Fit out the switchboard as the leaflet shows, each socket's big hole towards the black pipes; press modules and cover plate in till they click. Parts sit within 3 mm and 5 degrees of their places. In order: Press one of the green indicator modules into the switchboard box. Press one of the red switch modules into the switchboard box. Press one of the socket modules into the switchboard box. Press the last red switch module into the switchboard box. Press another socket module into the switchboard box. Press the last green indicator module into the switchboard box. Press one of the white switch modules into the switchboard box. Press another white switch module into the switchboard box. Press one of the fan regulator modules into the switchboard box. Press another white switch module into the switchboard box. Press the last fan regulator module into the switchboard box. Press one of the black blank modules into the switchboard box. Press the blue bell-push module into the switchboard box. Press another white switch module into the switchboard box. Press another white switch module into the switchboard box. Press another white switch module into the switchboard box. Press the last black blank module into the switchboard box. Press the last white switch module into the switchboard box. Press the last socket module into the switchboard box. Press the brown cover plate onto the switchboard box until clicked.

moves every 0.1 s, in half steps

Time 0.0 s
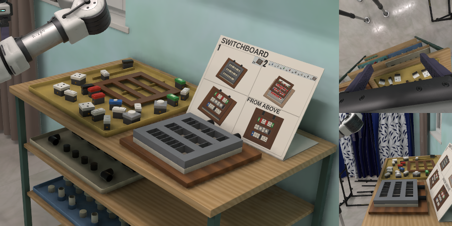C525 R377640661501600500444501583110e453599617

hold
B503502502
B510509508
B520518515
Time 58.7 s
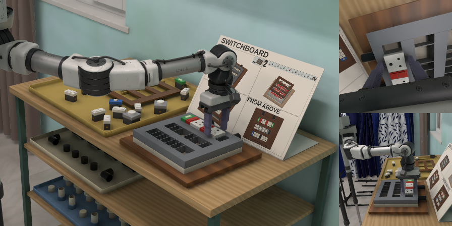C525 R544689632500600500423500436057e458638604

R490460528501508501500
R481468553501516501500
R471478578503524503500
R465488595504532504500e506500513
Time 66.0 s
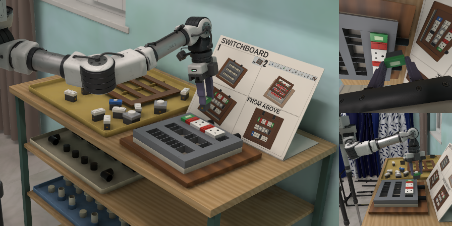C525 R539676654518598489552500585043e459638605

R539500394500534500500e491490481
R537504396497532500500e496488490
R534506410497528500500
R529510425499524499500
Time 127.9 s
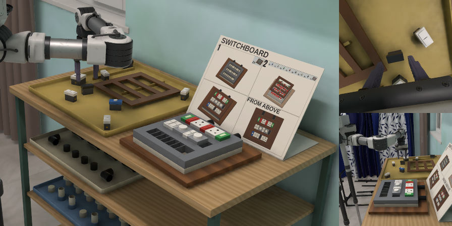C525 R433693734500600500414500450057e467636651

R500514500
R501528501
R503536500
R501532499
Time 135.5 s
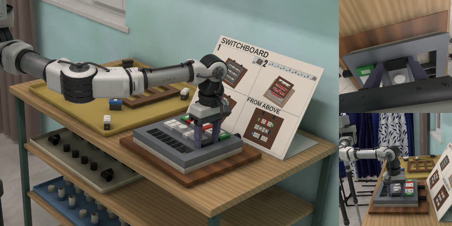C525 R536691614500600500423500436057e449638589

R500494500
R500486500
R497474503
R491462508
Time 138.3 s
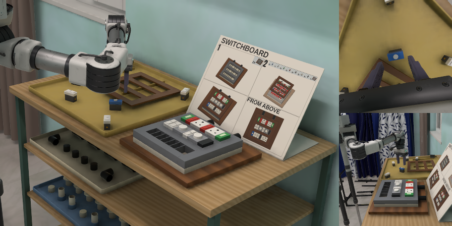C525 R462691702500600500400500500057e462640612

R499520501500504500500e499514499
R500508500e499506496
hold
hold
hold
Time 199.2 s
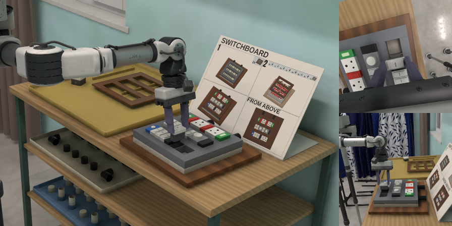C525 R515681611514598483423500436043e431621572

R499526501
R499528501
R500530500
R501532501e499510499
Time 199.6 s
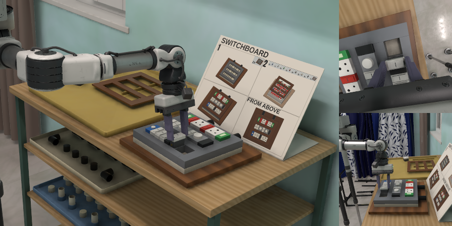C525 R514687611514598483423500436043e431625572

R501534501e499510499
R500538503
R500540503
R500534503
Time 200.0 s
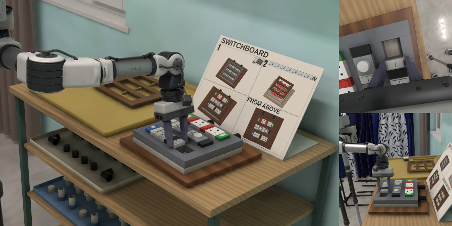C525 R514691611514597482423500436043e432626572

hold
R500516503
R500506503
R500504503
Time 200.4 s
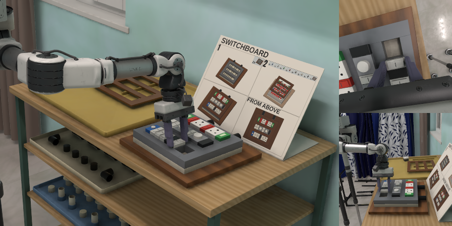C525 R515691611514597483423499436043e432626572

hold
hold
R500500500500500500500
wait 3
R500500500500500500514
hold
hold
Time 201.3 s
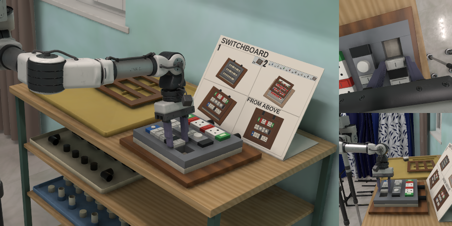C525 R515691611514598483423499436053e432626572

hold
R500498500
R500490503
R497478506501500499500
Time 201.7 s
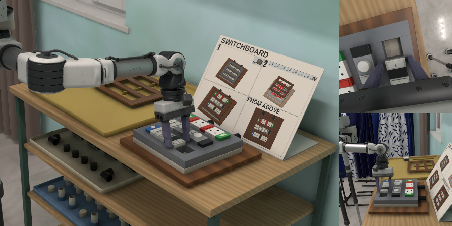C525 R515691611514598483423499436057e432626572

R494466511
R483462523501498501500
R469468550501496501500
R456480573501494501500e507486507
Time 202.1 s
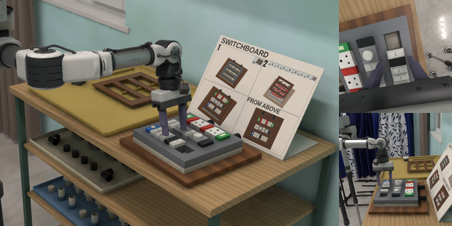C525 R511684617514598484424500435057e431623572

R446490590503492503500e508484509
R442496594504492504500e515490513
R440500595504492504500e520498517
R440500598503492503500e527498524
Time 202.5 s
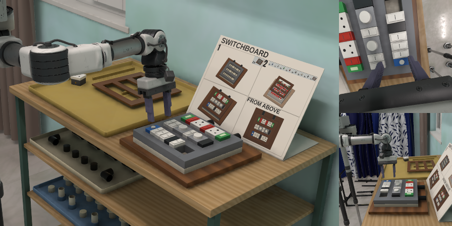C525 R499682636513598487428500431057e434621575

R440500598503492503500e531496528
R440500598503490503500e535500533
R439500596504490504500e537502534
R439502596504492504500e541502542
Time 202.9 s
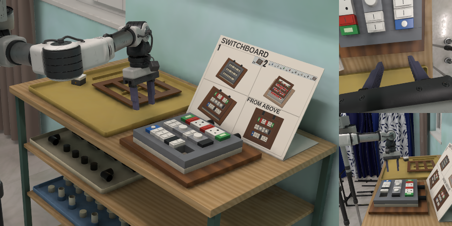C525 R486682656512599489432500426057e441621581

R440500598504492504500e544496552
R439500599503492503500
R439500596503492503500
R439500596504492504500
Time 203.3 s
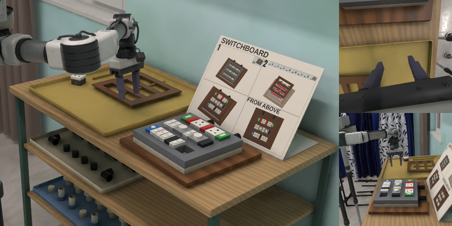C525 R474682677510599492437500423057e451620593

R439500596504490504500e545500576
R437500598503490503500e543494583
R437500598503492503500e540496588
R439500596504492504500e535502595
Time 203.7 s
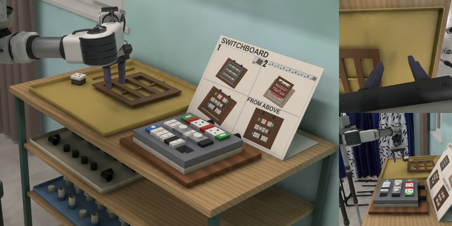C525 R461682697508599494442500419057e460620611

R439500596504492504500
R439500596503492506500
R437500598501490504500e521504606
R439500596503490503500e512500608
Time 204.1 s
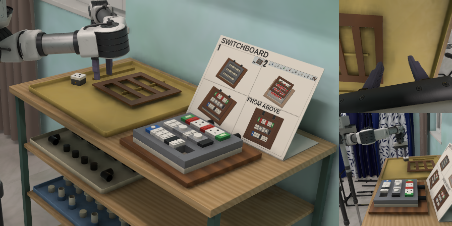C525 R448682717505600496447499415057e466621632

R438500595503492503500e507504605
R438500595504492504500e499508606
R437502598504492504500e492506607
R439506596503492503500e487506604
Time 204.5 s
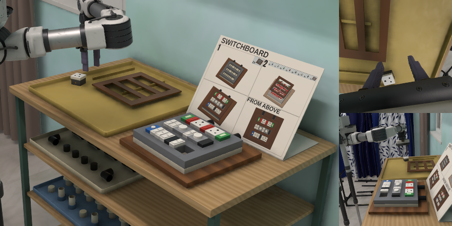C525 R435682738503600498452500412057e466622655

R439512593503492503500e481512601
R444522584501492504500e479518590
R457534566501492504500e481524569
R472538544503494503500e487526545
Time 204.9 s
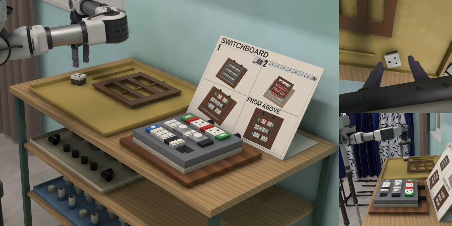C525 R424687755501600499457499410057e462625674

R485534522e495520518
R495524507503498500500
R500512500
hold
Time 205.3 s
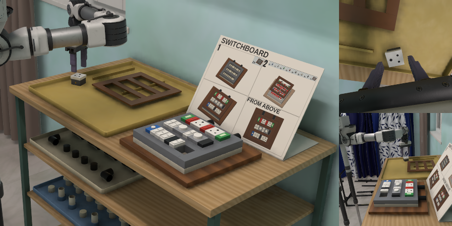C525 R422692758500600500459500409057e461628677

hold
R499506501
R498516504
R498530504500502500500
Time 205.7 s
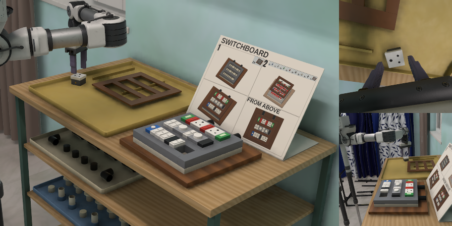C525 R422694758500600500459500409057e461629677

R497538503
R497532500
R500522500
R500510500
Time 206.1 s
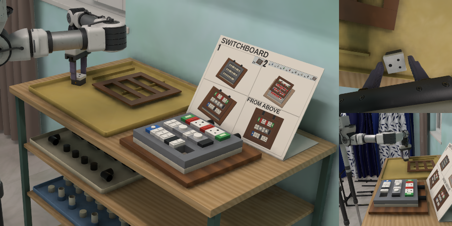C525 R422700759500600500458500409057e461633678

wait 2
R500500500500500500460
R500500500500500500460
R500500500500500500460
hold
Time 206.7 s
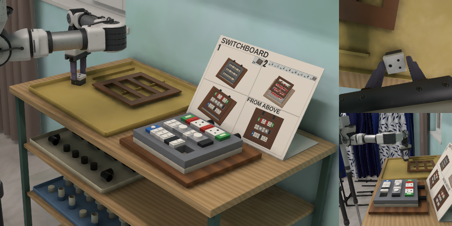C525 R422700759500600500458500409044e461633678

R500500500500500500460
R500500500500500500490
R500494500500500500490
R500484500500500500490
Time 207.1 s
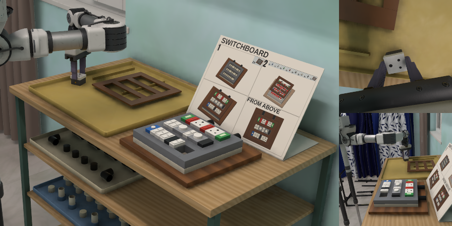C525 R422700759500600500458500409043e461633678

R500466500e499474501
R500444500
R505426493
R512418481500502500500
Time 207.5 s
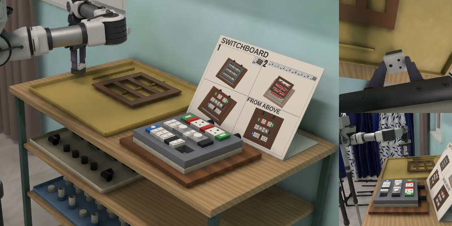C525 R422687758500600501458500409043e461627677

R526428460500506500500e514462452
R543446437499508501500e519466429
R556468416499508501500
R561486407500508500500
